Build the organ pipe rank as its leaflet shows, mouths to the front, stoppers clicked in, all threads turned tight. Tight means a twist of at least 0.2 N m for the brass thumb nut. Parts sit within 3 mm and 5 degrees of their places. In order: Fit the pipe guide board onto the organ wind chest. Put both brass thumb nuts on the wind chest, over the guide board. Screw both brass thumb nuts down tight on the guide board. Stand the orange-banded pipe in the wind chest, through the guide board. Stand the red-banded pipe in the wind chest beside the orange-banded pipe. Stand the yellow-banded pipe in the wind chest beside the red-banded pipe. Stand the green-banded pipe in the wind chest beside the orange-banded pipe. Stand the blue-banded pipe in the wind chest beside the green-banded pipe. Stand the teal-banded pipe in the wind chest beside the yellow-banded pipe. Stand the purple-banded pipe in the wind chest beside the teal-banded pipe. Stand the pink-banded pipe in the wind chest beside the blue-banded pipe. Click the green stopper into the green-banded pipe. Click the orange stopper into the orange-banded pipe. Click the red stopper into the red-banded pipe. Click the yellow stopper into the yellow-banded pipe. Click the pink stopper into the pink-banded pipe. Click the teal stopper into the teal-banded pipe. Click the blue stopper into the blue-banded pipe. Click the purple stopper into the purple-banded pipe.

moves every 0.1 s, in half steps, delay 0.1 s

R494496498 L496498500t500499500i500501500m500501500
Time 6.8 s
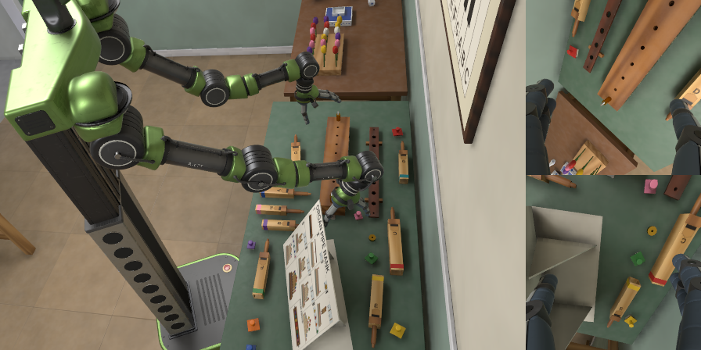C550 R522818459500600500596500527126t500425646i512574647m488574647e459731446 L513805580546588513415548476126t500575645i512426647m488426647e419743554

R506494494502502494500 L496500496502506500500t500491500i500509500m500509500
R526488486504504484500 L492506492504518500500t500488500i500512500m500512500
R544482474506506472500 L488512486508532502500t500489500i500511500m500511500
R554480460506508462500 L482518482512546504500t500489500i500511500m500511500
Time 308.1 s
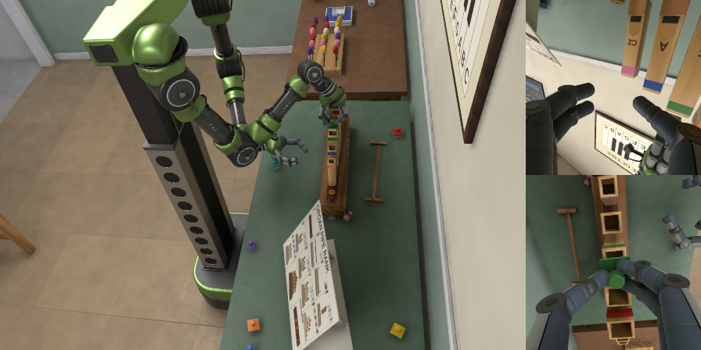C550 R522789544499600500401499517008t500488644i512512646m488513646e439771506 L488814531576495435565500576043t500531645i512471646m488471646e424772626

R499524496505502503500
R499520496
R497514496
R498512498
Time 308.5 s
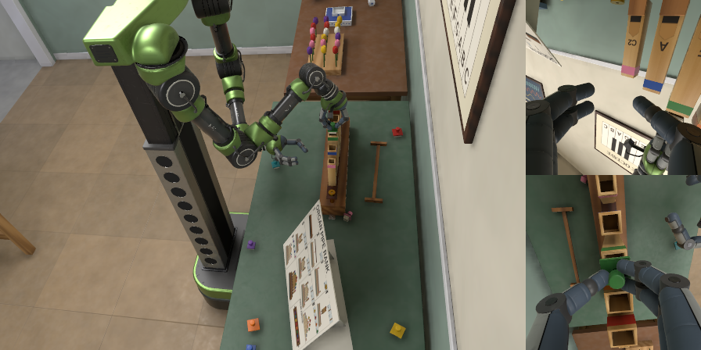C550 R522793543497600502402497517008t500488644i512512646m488513646e438771505 L488814531576495435565500576043t500531645i512471646m488471646e424772626

R498512498
R498512498
hold
R498504498
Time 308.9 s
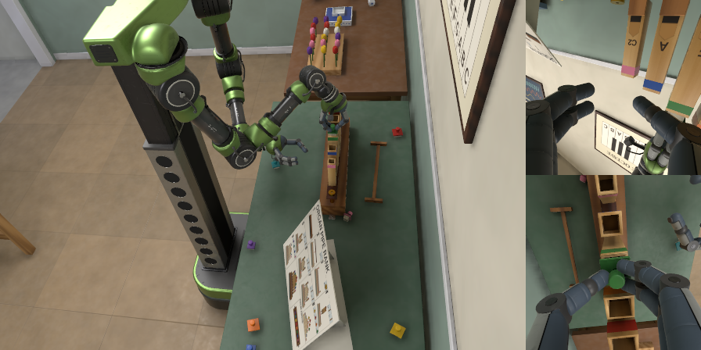C550 R522795543497600502402497517008t500488644i512512646m488513646e438772504 L488814531576495435565500576043t500531645i512471646m488471646e424772626

hold
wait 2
R498504498
R498510498
R498520498
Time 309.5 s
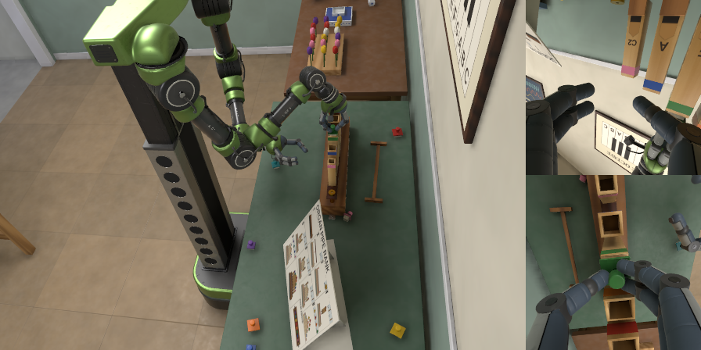C550 R522795543497600502402497517008t500488644i512512646m488513646e437772504 L488814531576495435565500576043t500531645i512471646m488471646e424772626

R498524498
R498526498
R496530499t500507498i500493497m500492497
R496530499t500508497i500494498m500493498
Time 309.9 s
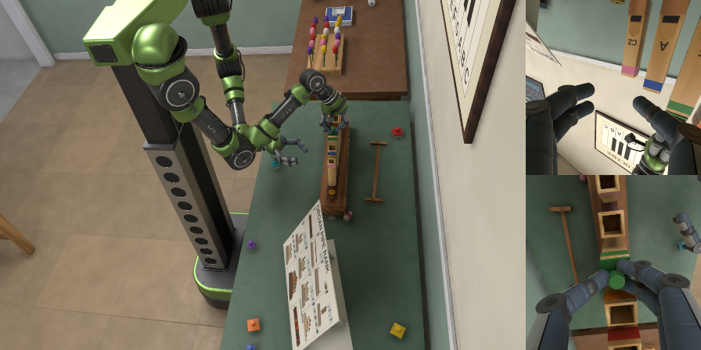C550 R522797543498600502402498517008t500488644i512512646m488513646e437772504 L487814531576495435565500576043t500531645i512471646m488471646e424772626

Rt500506498i500495499m500495499
R495520497t500502500i500498500m500498500 L502500500
R495510497t500499500i500501500m500501500
R495504497t500497500i500502500m500502500
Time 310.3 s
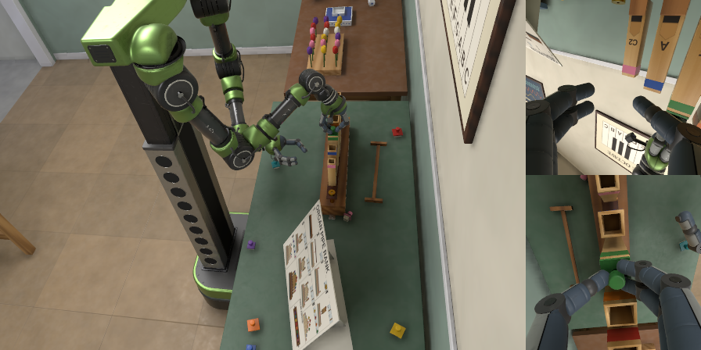C550 R522797543499600502402498517008t500488644i512512645m488513646e437772504 L487814531576495435565499576043t500531645i512471646m488471646e424772626

R498498498t500496500i500504500m500504500
R498496498t500494501i500505501m500505501
R496492499t500487502i500512501m500511501
R496482499t500486502i500510501
